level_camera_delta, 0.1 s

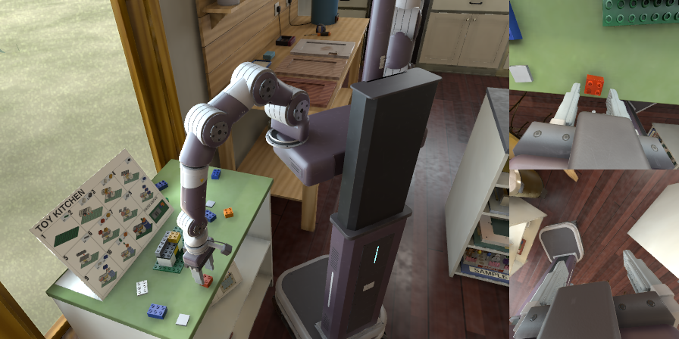R 522 640 1349, 0 100 0, 91 0 41, 94. L -200 896 677, 1 100 1, 42 -1 91, 46. Base. Camera 945, -3 60 80, 100 5 0

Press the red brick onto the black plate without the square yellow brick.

R500500500 L500500500500500501500 B500500500
